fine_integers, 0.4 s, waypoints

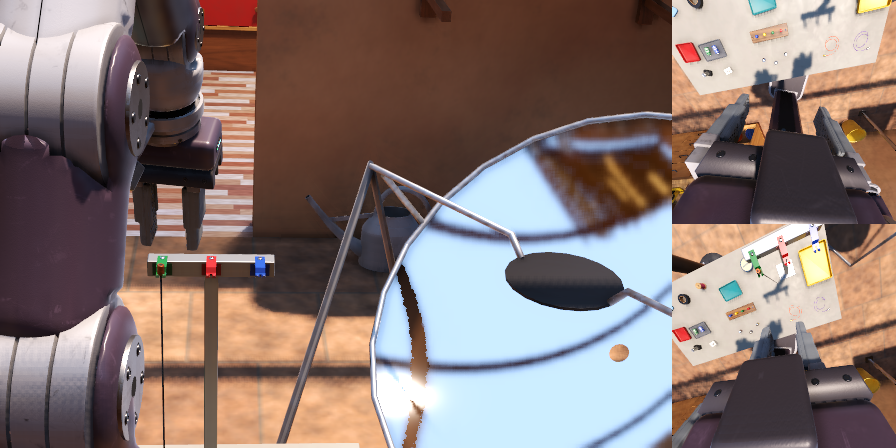R 467 -85 1281, 22 7 -97, 20 -98 -2, 34. L 337 97 1307, 0 0 -100, 0 -100 0, 94. Camera -380 -477 1739, 87 23 -43, 28 -96 6
46743,-8546,128088,-30624,-3136,-3582,3391,33709,9665,130670,-31406,-2,13,9400

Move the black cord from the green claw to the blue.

54092,-3673,123355,-29354,-5551,-6562,2991,33688,9661,130668,-31414,-2,8,9400
